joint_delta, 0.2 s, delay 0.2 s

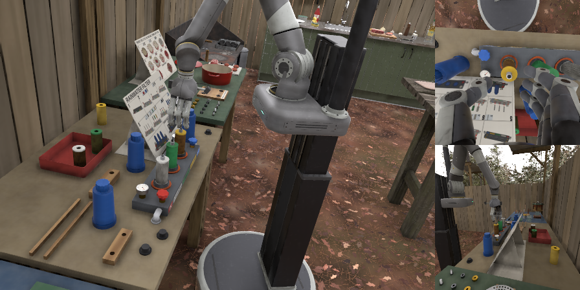R joints 47 27 31 133 -41 31 -68, 422 -127 211, 0 -1 -100, 33 94 -1, 62, tips 0 -44 176, 30 41 178, 0 42 178, -30 41 178. Torso joints 931. Base. Camera 536 1155 813, -18 -86 -48, -98 14 12

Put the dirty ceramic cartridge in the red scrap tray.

R497503501499501497503501t500499500i500500500m500500500r500500500 B500500500
